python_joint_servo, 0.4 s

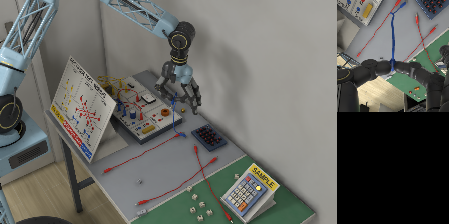R joints -20 45 -63 101 41 68 0, 644 -243 308, -9 3 -100, 55 -83 -8, 3, tips 0 -15 158, 30 95 176, 0 12 162, -30 94 177. Torso joints 580. Base. Camera -204 -1207 1358, 49 58 -65, 76 -64 1
arm.servo_j([-0.357, 0.777, -1.099, 1.758, 0.707, 1.186, 0.002])
arm.gripper.move(0.003)
arm.move_thumb(0.000, -0.015, 0.158)
arm.move_index(0.030, 0.095, 0.176)
arm.move_middle(0.000, 0.012, 0.162)
arm.move_ring(-0.030, 0.094, 0.177)
torso.move(0.580)
base.move(0.000, 0.000, 0.000)

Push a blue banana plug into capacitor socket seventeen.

arm.servo_j([-0.297, 0.713, -1.041, 1.703, 0.723, 1.174, -0.157])
arm.gripper.move(0.000)
arm.move_thumb(0.000, 0.004, 0.144)
arm.move_index(0.030, 0.094, 0.176)
arm.move_middle(0.000, -0.019, 0.140)
arm.move_ring(-0.030, 0.094, 0.176)
